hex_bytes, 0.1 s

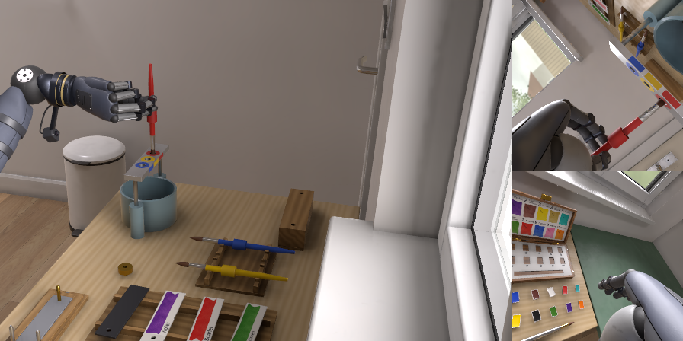R -408 392 476, 0 100 0, 58 0 -82, 96, tips 15 -12 123, 21 106 124, 4 106 125, -13 107 122, -28 104 102. L -188 407 1159, 87 0 49, -48 -9 87, 6, tips 16 -35 124, 24 -57 125, 6 -55 125, -10 -43 56, -22 -42 51. Base. Camera 1411, 2 42 91, 100 -4 0

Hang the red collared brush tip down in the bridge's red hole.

8008008008008008000008008008008008008008008008008008008008008008008807F5802800800800FFF7EE7F67FC800800800800800800800800800800800800800800800
